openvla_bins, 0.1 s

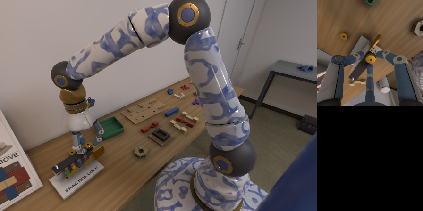R -249 134 548, -4 84 54, 84 32 -43, 34, tips 0 -25 146, 22 13 147, -22 12 146. Base. Camera 529, 5 -84 -54

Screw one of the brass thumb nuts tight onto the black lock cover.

128 128 128 128 128 128 59 128 129 128 127 127 128 129 128 128 128 128 128
